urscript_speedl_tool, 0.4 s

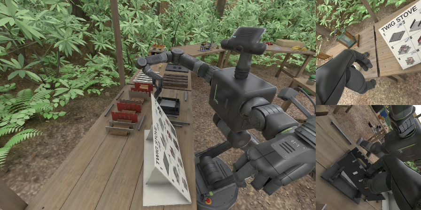R 21 503 953, 13 97 -22, 99 -14 -6, 0, tips 16 42 123, 20 54 126, 4 51 125, -12 49 121, -28 49 109. L 226 321 182, 0 100 0, 98 0 18, 30, tips 15 -24 124, 24 -70 125, 6 -70 125, -10 -40 66, -22 -39 60. Base. Camera 644, 2 56 83, 100 -4 0

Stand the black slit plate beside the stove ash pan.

speedl(in_tool([-0.016, 0.017, 0.062, -0.08, 0.03, -0.28]), a=5) # right
rq_move(255) # right
set_thumb([-0.002, -0.001, 0.001]) # right
set_index([0.000, 0.000, 0.000]) # right
set_middle([0.000, 0.000, 0.000]) # right
set_ring([0.000, 0.000, 0.000]) # right
set_little([0.000, 0.000, 0.000]) # right
speedl(in_tool([-0.001, 0.000, 0.000, 0.00, 0.00, 0.00]), a=5) # left
rq_move(174) # left
set_thumb([0.000, 0.000, 0.000]) # left
set_index([0.000, 0.000, 0.000]) # left
set_middle([0.000, 0.000, 0.000]) # left
set_ring([0.000, 0.000, 0.000]) # left
set_little([0.000, 0.000, 0.000]) # left
set_base([0.000, 0.000, 0.000])
